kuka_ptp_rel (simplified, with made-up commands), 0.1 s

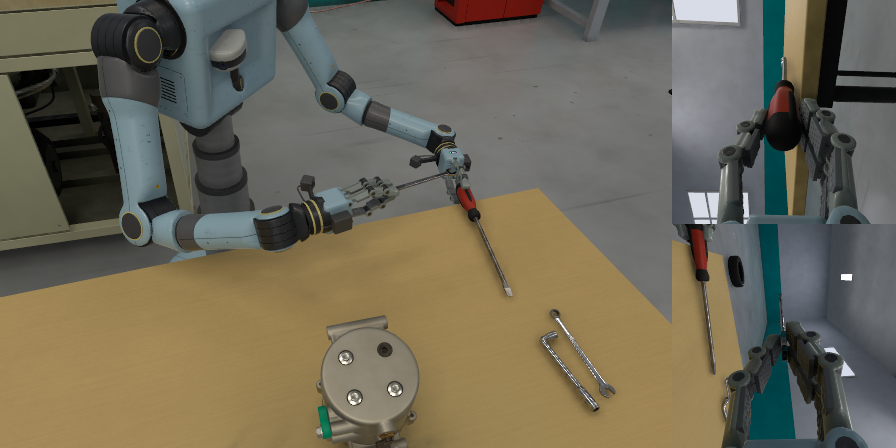R joints 12 20 105 96 -51 27, 554 -155 187, 59 81 4, -2 -4 100, 5. L joints 27 9 59 102 -61 -9, 633 137 16, 56 -83 -2, -1 2 -100, 31. Torso joints 351. Camera 851 -938 824, -35 67 -65, 88 47 1

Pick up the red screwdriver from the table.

R: PTP_REL {A1 0.01, A2 0.03, A3 -0.04, A4 0.07, A5 0.01, A6 -0.04}
R: GRIP(0.0)
L: PTP_REL {A1 -0.62, A2 0.51, A3 0.80, A4 0.36, A5 -0.11, A6 0.25}
L: GRIP(24.0)
